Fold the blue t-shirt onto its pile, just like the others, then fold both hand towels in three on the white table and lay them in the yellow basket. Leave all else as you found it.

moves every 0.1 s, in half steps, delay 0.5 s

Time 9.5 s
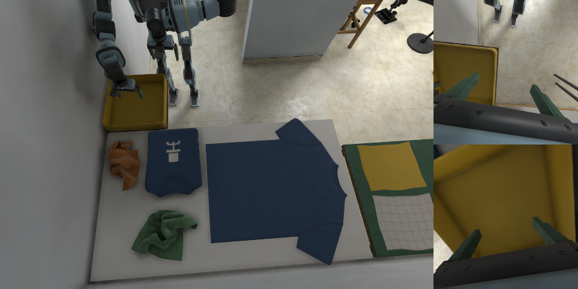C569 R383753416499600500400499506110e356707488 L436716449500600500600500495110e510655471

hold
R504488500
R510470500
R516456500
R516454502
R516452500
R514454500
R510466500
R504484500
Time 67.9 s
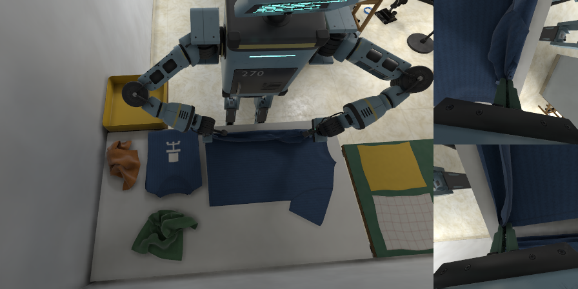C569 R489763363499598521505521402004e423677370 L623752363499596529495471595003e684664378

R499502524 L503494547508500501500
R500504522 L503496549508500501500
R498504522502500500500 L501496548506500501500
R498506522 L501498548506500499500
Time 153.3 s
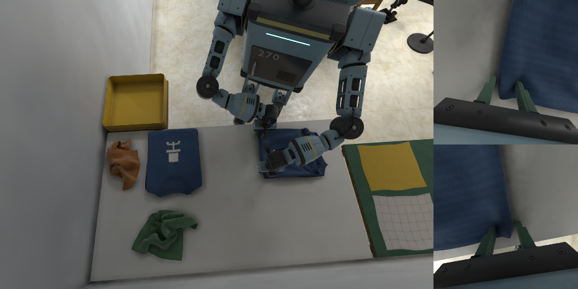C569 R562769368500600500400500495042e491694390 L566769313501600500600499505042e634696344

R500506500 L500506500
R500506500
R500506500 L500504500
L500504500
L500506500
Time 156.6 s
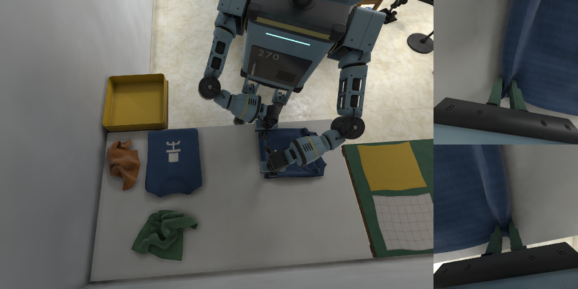C569 R564770368500600500400500495009e493696390 L568770313500600500600500506015e636697344

hold
hold
hold
R502506499
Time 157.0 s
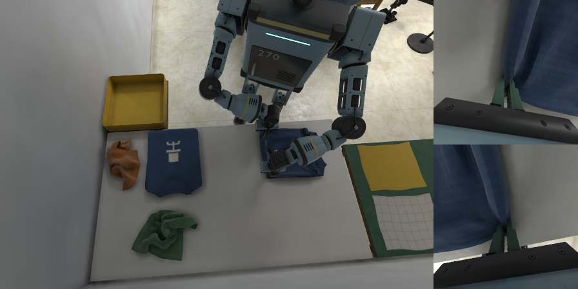C569 R565770368500600500400500495007e494696389 L569770313500600500600500505007e637697344

R504502499 L504502499
R504490501 L506490498
R508474500501498502500 L508474498501502502500
R510454499 L506454498
R513440501499500504500 L506442500499500504500
R511436501 L506438500499500504500
R511438503501500504500 L508438500501500504500
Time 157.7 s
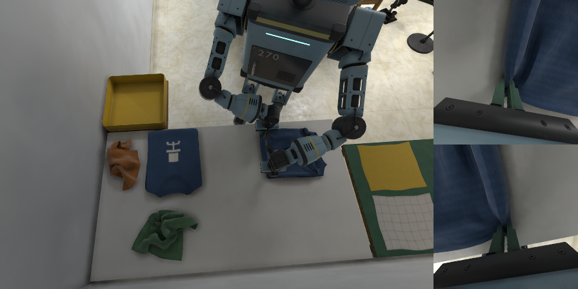C569 R565770368500600500400500495007e494696389 L569770314500600500600500506007e637697344

R509438502501500504500e508464485 L506438500501500504500
R508438500501500504500e510460485 L506438500501500504500
R506438500499500504500 L504438501502502506500
R507438502500500506500 L506438500500502506500
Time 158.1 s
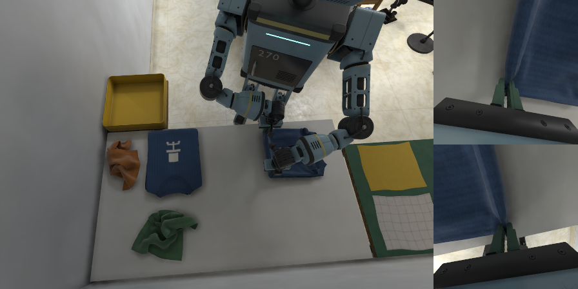C569 R567760368497600499400497495007e495692387 L571760313498600499600502505007e642693343

R506438500500500506500 L506438500500500506500
R506438500500500506500 L506438498500500506500
R506438500502500506500 L504438501500500506500
R504438501502500506500 L504438501500500506500
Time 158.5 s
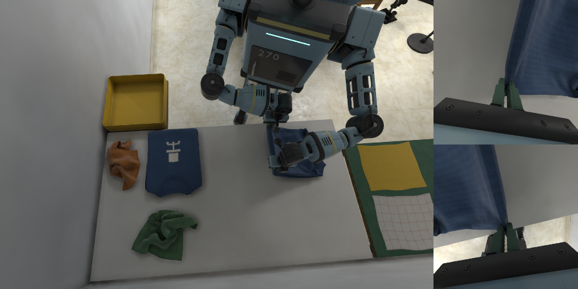C569 R569744369494600499400494495007e497682383 L572744313494600500600506505007e647686341

R504438501500500506500e516456489 L506438498
R504436501500500506500e516436489 L504436499502500506500
R502436499500500506500e514428492 L502436499500500506500
R500438500500500506500e513422496 L502436499500500506500
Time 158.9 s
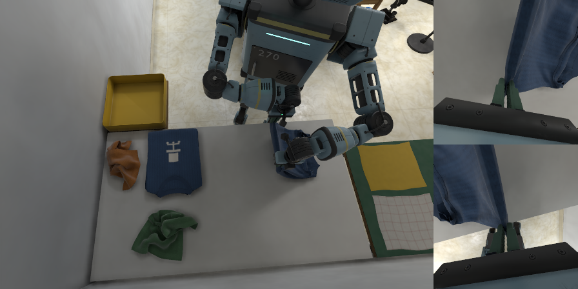C569 R570732369490600499401490495007e499677381 L573732313490599499599510505007e651682340

R498438501500498508500e512428499 L500438500500500506500
R498436499500498508500e513434502 L498436499500498506500
R497438497500498508500e512430507 L498438499500498506500
R495436497500496508500e511426509 L497436497500498508500
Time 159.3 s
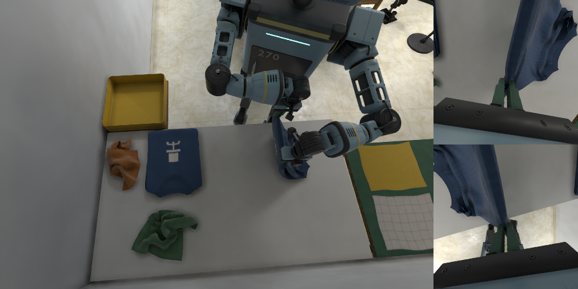C569 R571718369486599499401486495007e502667379 L574718313485599499599515505007e654677339

R495436497500496508500e510424514 L499438496500496508500
R495438495500498506500e509436516 L499438496500496508500
R492436494498498507500e510436520 L496434495498498509500
R490438494500498508500e510436522 L496438495498498507500
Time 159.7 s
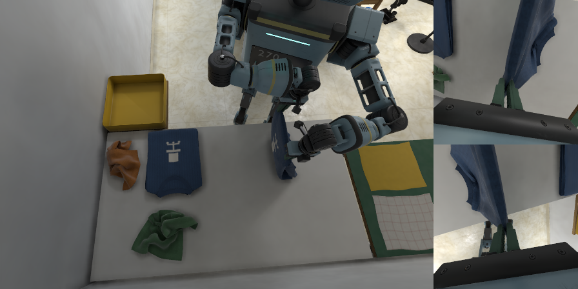C569 R571703368480598499402480493007e506647379 L574703313480598499598520506007e655670338

R490438494500496508500e511436524 L496440495500496506500
R490436493500496508500e512436528 L496436495500496508500
R488436493498498509500e511436532 L496434495498498509500
R488442495498498509500e512440534 L496440495498498507500
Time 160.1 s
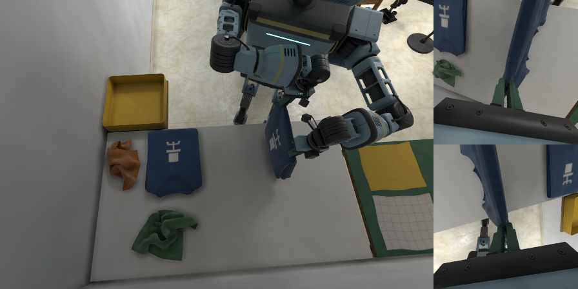C569 R570691368475597498403475492007e507636382 L574691313475597498596525508007e655666338

R490452494500498506500e510456526 L496452495500498506500
R493468496499498504500e508468521 L497468497
R495486497e503486510 L499488498501498502500
Re502492506
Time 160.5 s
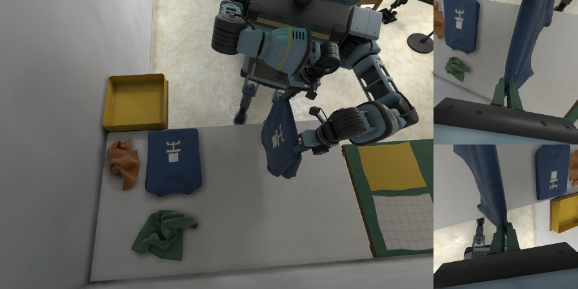C569 R568677366470595497405470489007e510622387 L573677312470595497595530510007e654660337

R500500500
hold
hold
hold
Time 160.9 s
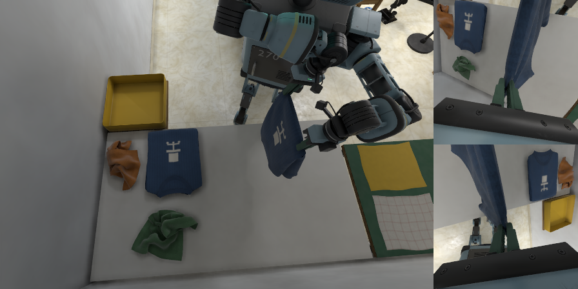C569 R566668366466594496407466488007e512612393 L572668311467594496594534511007e653656337

hold
hold
hold
hold
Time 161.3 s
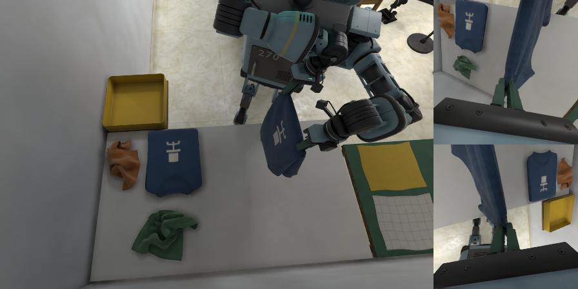C569 R566668366466594496407466488007e512611393 L573668311466594496593534511007e653655337

hold
hold
hold
hold
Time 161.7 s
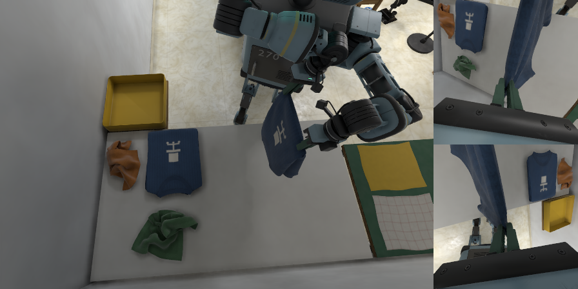C569 R566668366466594496407466488007e512611393 L573668311466594496593534511007e653655337

hold
R488498493501494502500 L498496494499496502500
R473494485499488504500 L495494489499490504500
R458492477498484507500e474492510 L491490482498482507500
R448490471498478507500e471478521 L488488479498476507500
R443488466498476507500e467478522 L488488479496474509500
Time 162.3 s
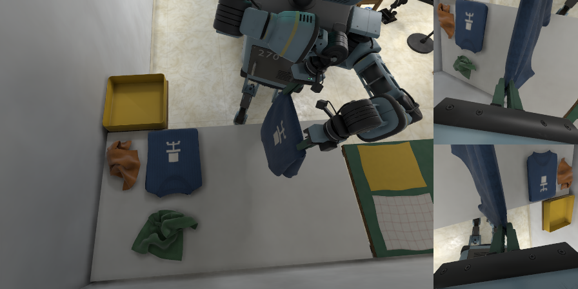C569 R566668366466594496407466488007e512611393 L573668311466594496593534511007e653655337

R442490464496476509500 L486490479496476509500
R444490464496474509500 L488490479496476509500
R443490462498474509500 L488490480496474509500
R445494461498476507500 L487494483498474507500
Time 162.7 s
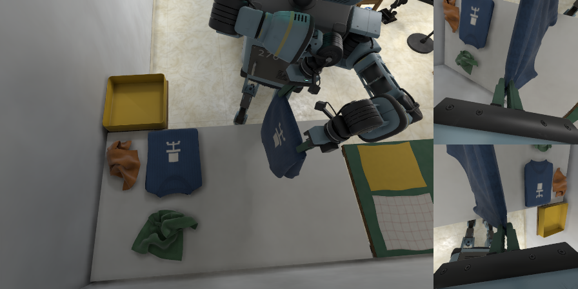C569 R558666361464593491410462478007e507609395 L571666307463593491590538522007e652655337

R447496461496476507500 L487496483497474505500
R447496459496474507500 L487496485495474505500
R449496458495474505500e460508511 L487496485495474505500
R448496456495474505500e463504515 L487496485495476505500
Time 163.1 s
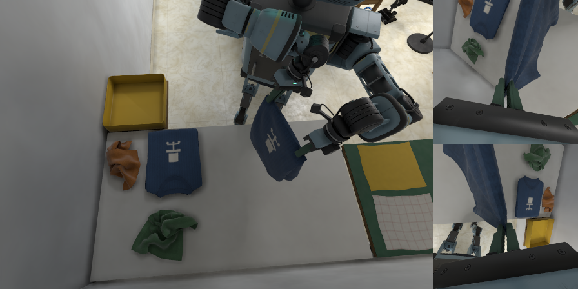C569 R547664354461590483417457464007e501608397 L569664303460590482583544535007e652655337

R450496456495474505500 L488496487495474505500
R452500455495474505500 L488500487495474505500
R451498453495474505500 L486498487495474505500
R451498452495474505500 L486496487495474505500
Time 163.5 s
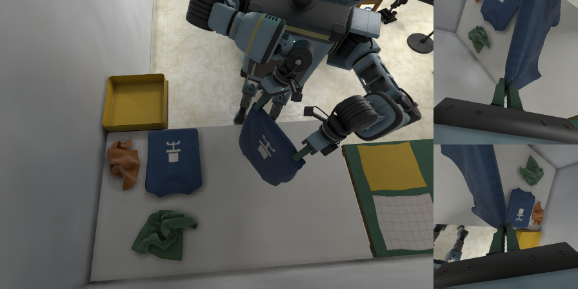C569 R535664345460588474427452451006e492611399 L566664300461588473573548549007e651654337

R453498453493474504500 L485498490495474505500
R453498453493474504500 L483498490495474504500
R455498450493474504500 L483500490493474504500
R454498449492476502500 L480500489493474504500
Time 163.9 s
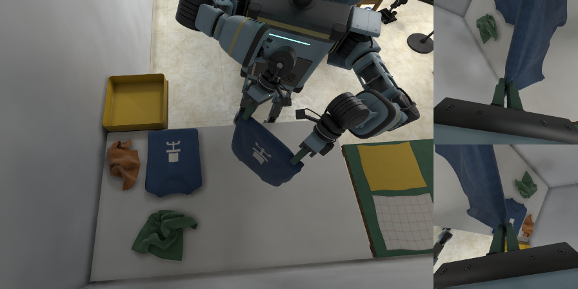C569 R524663336463585463440448439006e484613401 L563663297464585463561552560007e648653337

R456500448492474502500 L478500490495476504500
R456500448493474504500 L477500492495476504500
R456500448493474504500 L477500492493474504500
R460498447493474504500 L477498492492474502500
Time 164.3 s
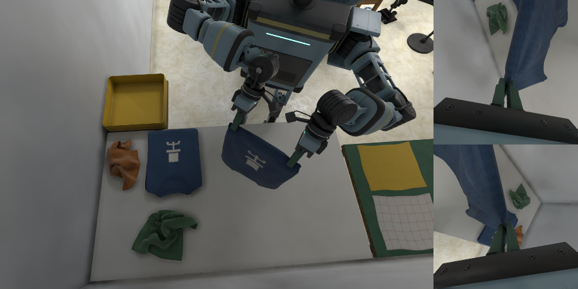C569 R514663325468583453454444431006e476617403 L560662295469583453546556568007e644652336

R460500447494474502500 L476498494494474502500
R462500446494474502500 L474500495494474502500
R462500448492474502500 L474502495494474502500
R464498448492474500500e493522496 L474500495492474502500
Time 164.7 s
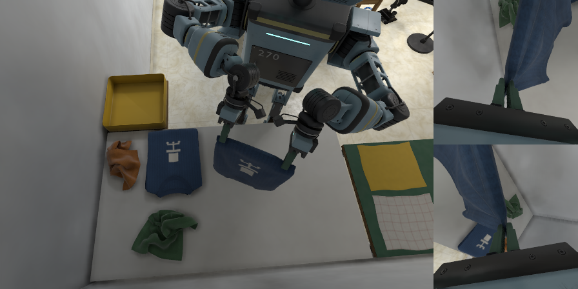C569 R504663314476580444469439427006e469623404 L555663293476579444532561573007e638651336

R464500448492474500500e497522490 L472498496492474500500
R466500447492474502500 L470498496494474500500
R469500449494476502500 L470500496494476502500
R475498457494480500500 L476500496494480502500
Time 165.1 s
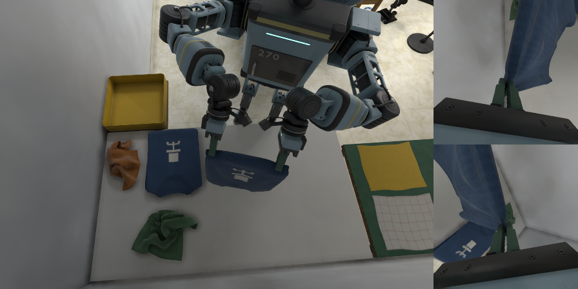C569 R496663303486577438484436425006e466629404 L549663291487577437517564575007e629649337

R483498469494486502500 L483500499496486501500
R492498486496492501500 L492500500498492501500
R499498496
hold
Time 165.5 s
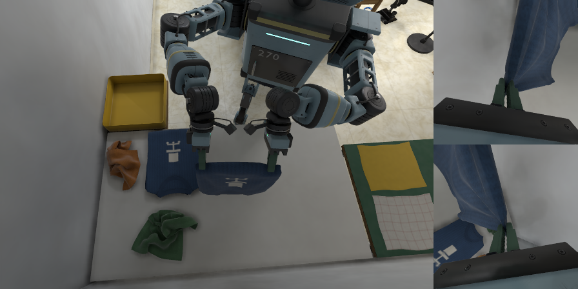C569 R487663290500573432500432427006e466636400 L542663290500573432500568573007e614646340

hold
hold
hold
hold
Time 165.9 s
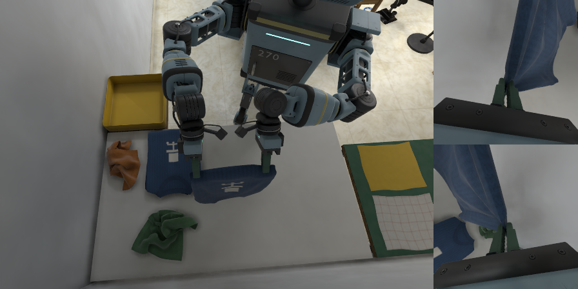C569 R485663286505572431505430428006e467638398 L540663290505572431495570572006e610646341

hold
B501497500
B503492500
B506486500
